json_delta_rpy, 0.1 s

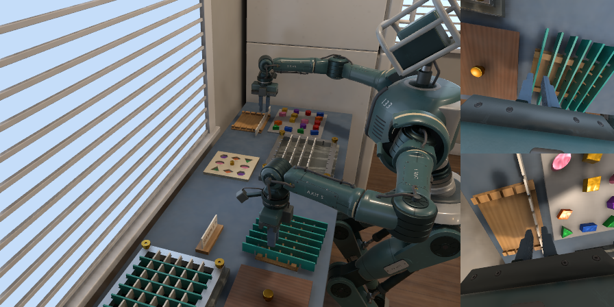R 599 -338 79, 0 1 -100, -100 -1 0, 17. L 364 474 80, 0 0 -100, -7 -100 0, 17. Base. Camera 212 1241 799, 28 -81 -51, -95 -32 -1

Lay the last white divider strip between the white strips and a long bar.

{"right": {"position": {"x": 0.0, "y": -0.1, "z": -5.0}}}
